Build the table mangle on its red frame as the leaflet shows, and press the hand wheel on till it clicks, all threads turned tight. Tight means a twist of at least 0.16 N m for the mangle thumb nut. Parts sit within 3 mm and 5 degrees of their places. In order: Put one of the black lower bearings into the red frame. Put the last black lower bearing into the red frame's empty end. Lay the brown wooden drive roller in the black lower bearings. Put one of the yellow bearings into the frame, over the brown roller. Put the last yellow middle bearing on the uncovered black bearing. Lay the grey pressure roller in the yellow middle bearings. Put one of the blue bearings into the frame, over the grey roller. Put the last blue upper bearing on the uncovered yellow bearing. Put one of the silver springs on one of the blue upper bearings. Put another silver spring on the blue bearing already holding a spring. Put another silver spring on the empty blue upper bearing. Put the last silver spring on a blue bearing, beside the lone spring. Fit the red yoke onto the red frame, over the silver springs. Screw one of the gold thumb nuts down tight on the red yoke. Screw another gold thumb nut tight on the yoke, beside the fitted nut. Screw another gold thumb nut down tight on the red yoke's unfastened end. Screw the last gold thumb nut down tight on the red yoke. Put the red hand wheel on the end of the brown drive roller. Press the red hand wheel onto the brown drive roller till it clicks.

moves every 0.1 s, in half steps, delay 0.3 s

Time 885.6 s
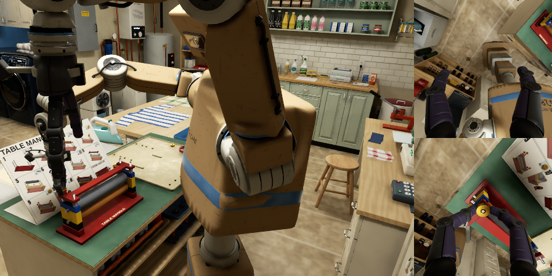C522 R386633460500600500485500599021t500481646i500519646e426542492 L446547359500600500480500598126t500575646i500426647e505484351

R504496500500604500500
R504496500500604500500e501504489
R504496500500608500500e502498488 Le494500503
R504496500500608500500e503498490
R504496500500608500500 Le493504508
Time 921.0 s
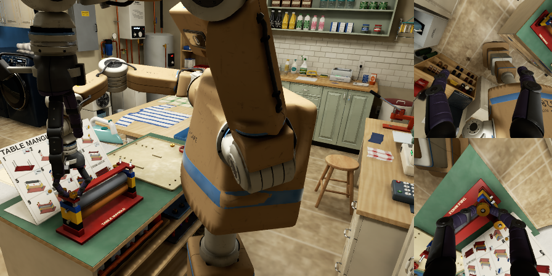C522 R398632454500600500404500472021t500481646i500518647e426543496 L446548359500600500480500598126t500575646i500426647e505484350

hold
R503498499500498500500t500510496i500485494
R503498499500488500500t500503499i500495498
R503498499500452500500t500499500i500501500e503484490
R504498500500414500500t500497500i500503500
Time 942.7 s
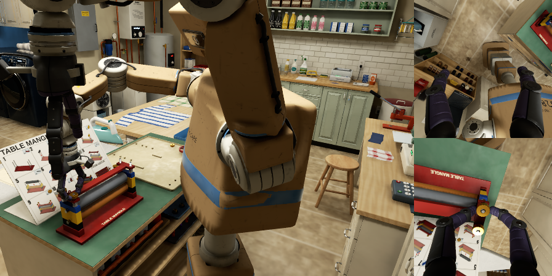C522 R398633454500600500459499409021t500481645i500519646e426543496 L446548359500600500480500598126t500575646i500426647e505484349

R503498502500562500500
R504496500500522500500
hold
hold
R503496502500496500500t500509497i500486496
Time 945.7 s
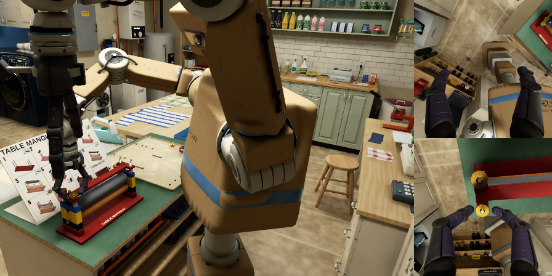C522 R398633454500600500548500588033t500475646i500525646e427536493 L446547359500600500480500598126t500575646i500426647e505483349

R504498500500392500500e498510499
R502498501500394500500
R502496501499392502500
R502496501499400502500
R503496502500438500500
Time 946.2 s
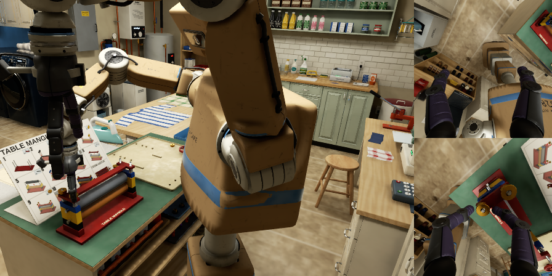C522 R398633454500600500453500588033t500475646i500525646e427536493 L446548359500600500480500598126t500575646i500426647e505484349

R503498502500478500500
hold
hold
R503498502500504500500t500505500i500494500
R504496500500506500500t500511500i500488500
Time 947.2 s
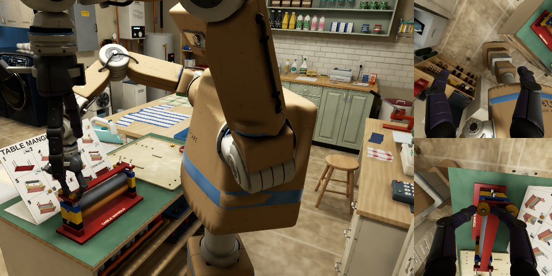C522 R398633454500600499409500542023t500481647i500520648e428533492 L446548359500600500480500598126t500575646i500426647e505484349

R503498502500608500500t500508498i500487496
R503498502500608500500
R503496502500608500500i500488496
R503496502500608500500t500508497
R503498502500606500500
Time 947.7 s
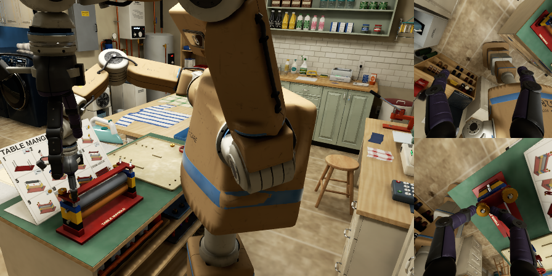C522 R398633454500600500462500592022t500481645i500519646e427537494 L446548359500600500480500598126t500575646i500426647e505484349

R503498502500610500500
R503498502500608500500e499508497
R503498502498608499500e501496494
R503496502500610500500
R503496502500608500500e500504491
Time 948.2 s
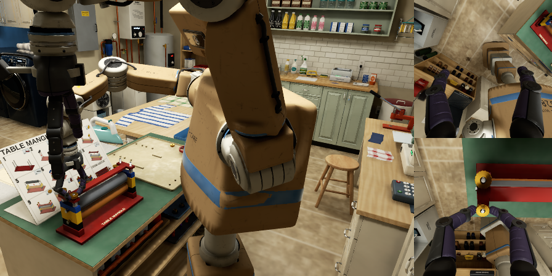C522 R398633454500600500558501582021t500480646i500518646e426543496 L446548359500600500480500598126t500575646i500426647e505484349

R503498502500606500500e500500496
R503496502498606499500e500500496
R503496502498610499500e500502496
R503498502500610500500e499506497
R503496502500610500500e500500496
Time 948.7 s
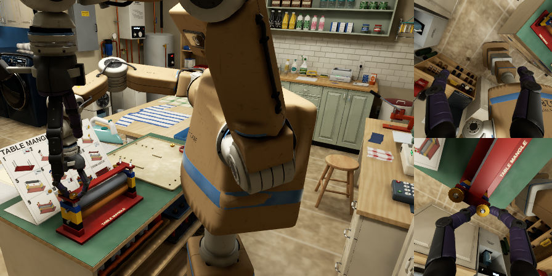C522 R398633454499600500600501496021t500480646i500518646e426543496 L446548359500600500480500598126t500575646i500426647e505484350

R503496502498608499500e500502496
R503496502498608499500e500502496
R503496502500606500500t500506498i500493497e500500496
R502496501500600500500t500507498i500491497e500500496
R499498502500566500500i500489496
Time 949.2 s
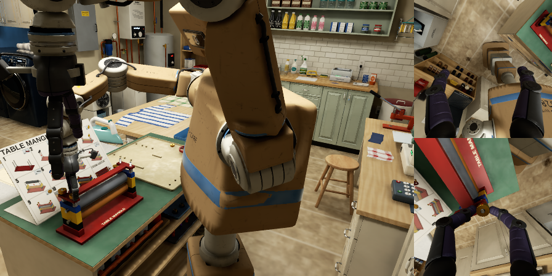C522 R398633454500600499539500408022t500480645i500518646e426543496 L446548359500600500480500598126t500575646i500426647e505484349

R502498501t500506498i500490497
R502498501500504500500t500507498i500489497
Rt500508497i500487496
hold
Rt500510496i500484494
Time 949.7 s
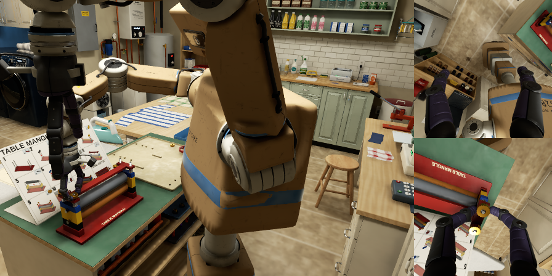C522 R398633454500600500482500402022t500481646i500519646e426544496 L446548359500600500480500598126t500575646i500426647e505484349

R502498501500502500500t500518493i500473488
Rt500524489i500465482
R501496503i500465481
Rt500524488i500465481
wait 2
R499496502499544502500e501496494
R499496502499578502500
R498496503500558500500
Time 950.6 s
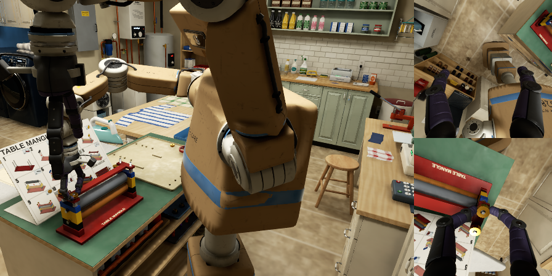C522 R398633454500600500482500402019t500482645i500518646e426544496 L446548359500600500480500598126t500575646i500426647e505484349

R497498505500524500500
hold
R497496505
hold
hold
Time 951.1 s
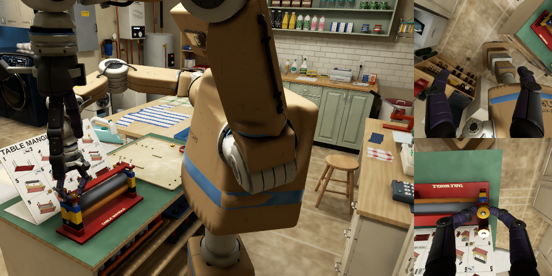C522 R399633453501600499447500415019t500483645i500518646e426544496 L447548359500600500480500598126t500575646i500426647e505484350

R502494505499500502500t500512495i500481492
R504488505499498502500t500501500i500499500
R504466505500498500500t500498500i500502500e504466500
R501442507500496500500t500496500i500503500e508448498
R493444517500486500500t500493500i500506499e509454505
R484462528500476500500t500493501i500506500e505474507
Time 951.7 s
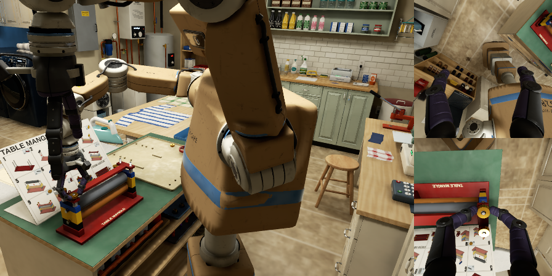C522 R399632453500600499448499415022t500482645i500520647e426544497 L446548359500600500480500598126t500575646i500426647e505484350

R478480536502468501500
R473492540502464501500
R472498542500462500500t500499500
R472498542500462500500
R472498542500462500500t500499500
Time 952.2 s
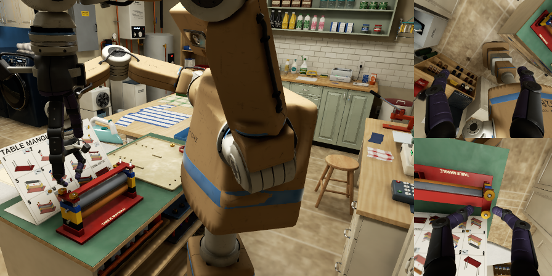C522 R394623460500600499465499406035t500474646i500525646e427534500 L446548359500600500480500598126t500575646i500426647e505484349

R472496542499462502500
R472498542501462503500
R473498540502462501500
R475498541502462501500
R475498541501462503500e496516500
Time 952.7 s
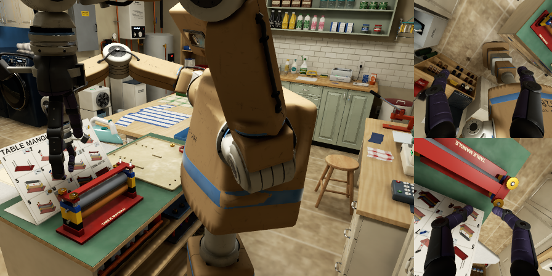C522 R386623471500600499501499400036t500473646i500526646e428533503 L446548359500600500480500598126t500575646i500426647e505484349

R481500542499462502500e494522506
R488506542500462500500e496518507
R497510542502462501500e498514515
R505514541502462501500e500514525
R512516543500462500500e500516532
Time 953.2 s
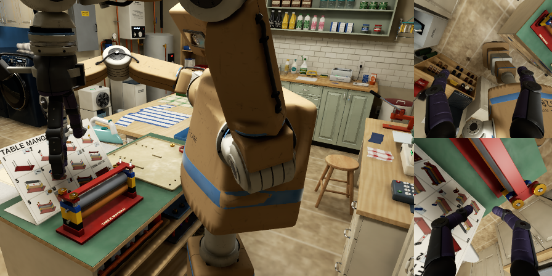C522 R379623482500600499536499407036t500473646i500526646e427535505 L446548359500600500480500598126t500575646i500426647e505484349

R517518544500462500500
R519520545502462501500
R517520544502462501500e505516537
R518520542500464500500e505522537
R517522544500462500500e507518536
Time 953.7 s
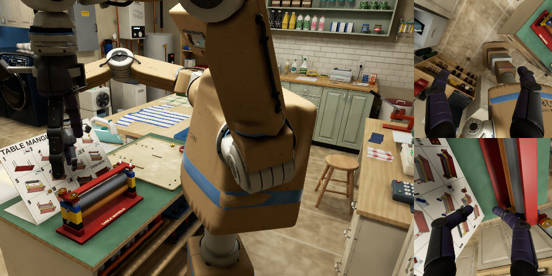C522 R381629495500600499569499428036t500473646i500526646e428538516 L446547359500600500480500598126t500575646i500426647e505484350

R517520544500462500500e508516532
R518520542500462500500e509514533
R518520542500464500500e509518530
R518520542502464501500e510518531
R517518544502462501500e510520531
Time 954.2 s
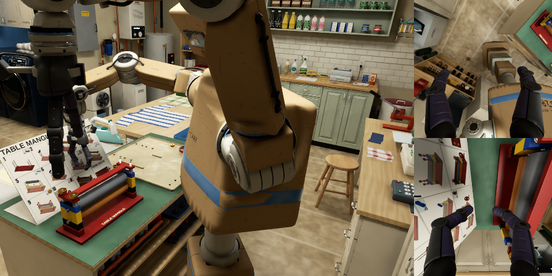C522 R384635506500600499588499453036t500473646i500526646e430542525 L446547359500600500480500598126t500575646i500426647e505484349

R517520544500462500500
R518520542500462500500
R516520541499462502500e512516523
R516520541499462502500e512514523
R520520543502462501500e512518523
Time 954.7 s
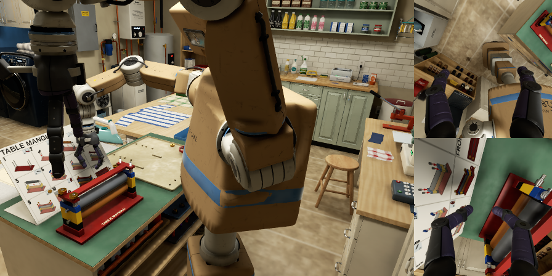C522 R388642519500600499600500491036t500473646i500526646e434546536 L446547360500600500480500598126t500575646i500426647e505483349

R518518542502464501500e512518520
R516518541500464500500e508516518
R514514533500468500500e507516513
R512512527502474501500e506514510
R508504514e503508504
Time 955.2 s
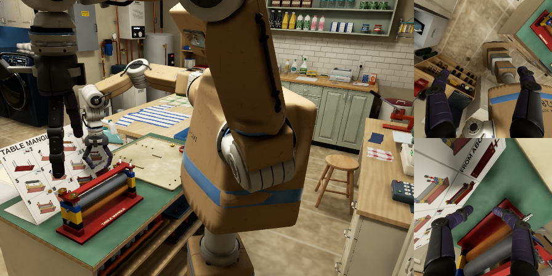C522 R392648531500600499597500525036t500473646i500526646e438551543 L446547360500600500480500598126t500575646i500426647e505484349

R505498503500496500500
hold
hold
hold
hold
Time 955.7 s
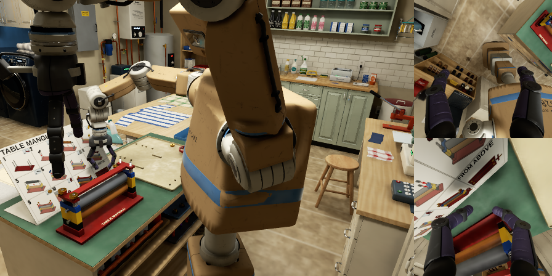C522 R393650535500600499593500537036t500473646i500526646e440552545 L446547360500600500480500598126t500575646i500426647e505484349

R504496497
R503496495
hold
R504496497
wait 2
B499498500
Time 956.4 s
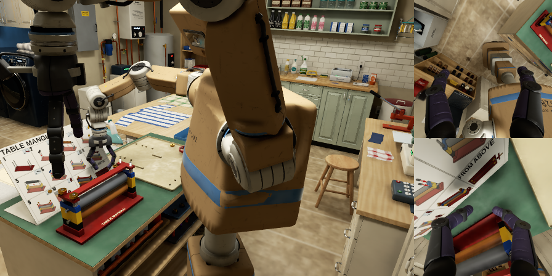C522 R393650534500600499593500537036t500473646i500526646e440552545 L446547359500600500480500598126t500575646i500426647e505484349

B495493498
B489486496
B483479495
R506496506499500502500 B478473493
R504498505 B473467491
B471464490
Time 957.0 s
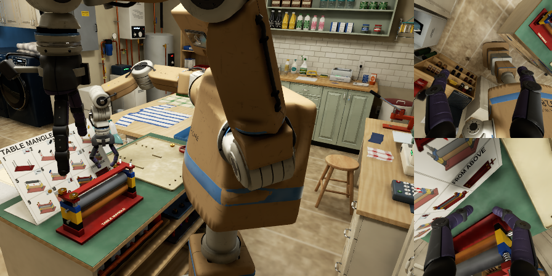C522 R396650539500600500593500536036t500473646i500526646e442552549 L448548364500600500481500598126t500575646i500426647e506484353

B468460489
B468460489
B468460490
B469462490
B472465490
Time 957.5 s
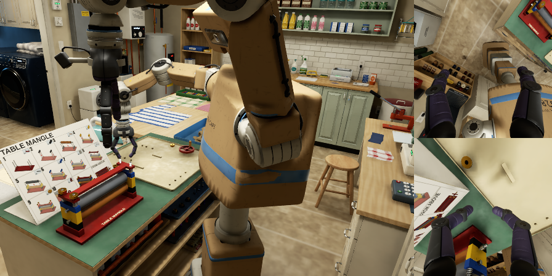C522 R411650566500600499594500533036t500473646i500526646e457552572 L457547389500600500484500599126t500575646i500426647e514484374

B476470492
B481476494
B486482495
B492490497
B496495499
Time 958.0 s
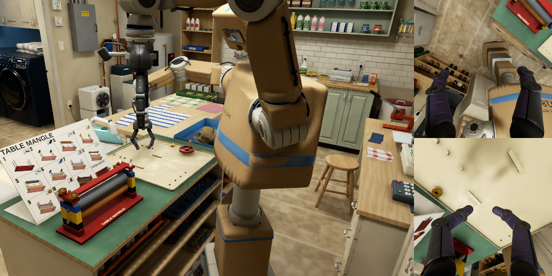C522 R428650592500600499596501530036t500473646i500526646e475552598 L467547414500600500488500599126t500575646i500426647e524484398

B496493499
B492487497
B487480495
B482472493
B479466492
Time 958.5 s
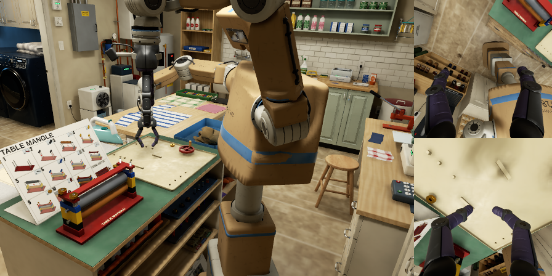C522 R431650596500600500596500529036t500473646i500526646e478552603 L468548417500600500488500599126t500575646i500426647e526484403

B476462491
B473459490
B472458489
B473458489
B474460490
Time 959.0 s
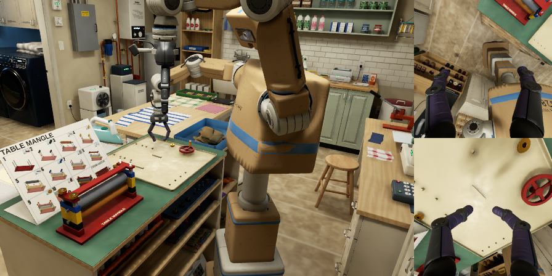C522 R444650619500600499597500526036t500473646i500526646e490552622 L476547440500600500491500600126t500575646i500426647e532484420

B475462491
B478466492
B483473493
B487479495
B492488497
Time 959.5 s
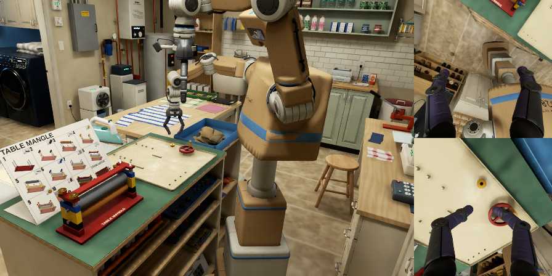C522 R460650646500600499597501522036t500473646i500526646e506552647 L486547465500600500495500600126t500575646i500426647e541484444

hold
hold
hold
hold
hold
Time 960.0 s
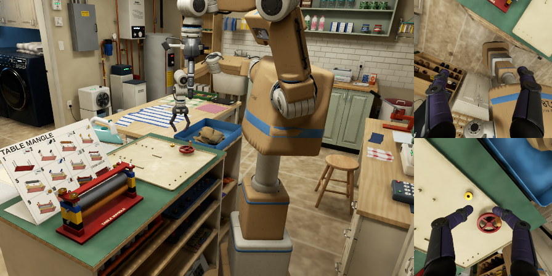C522 R466650655500600499598500521036t500473646i500526646e513552657 L489548474500600500496500600126t500575646i500426647e545484454

hold
hold
hold
hold
hold
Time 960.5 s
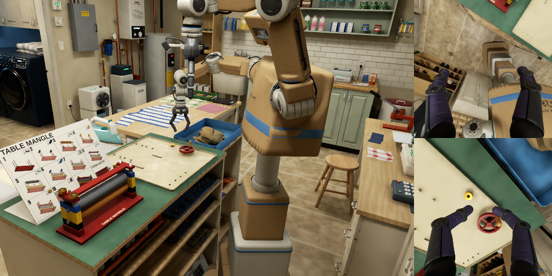C522 R466650655500600499598500521036t500473646i500526646e514552658 L490547474500600500496500600126t500575646i500426647e545484454

R484496491500502500500
R467500486
R461518483502502501500
R465536485502502501500
R476542489
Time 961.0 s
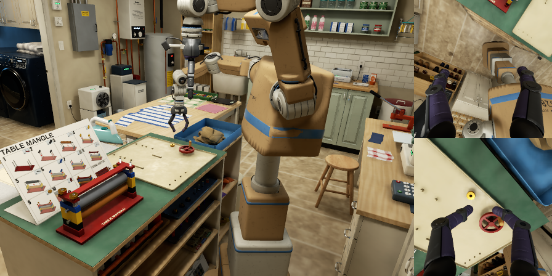C522 R462650654500600499598500520036t500473646i500526646e510553654 L490547474500600500496500600126t500575646i500426647e545484454

R488536493
R497518496
hold
hold
hold
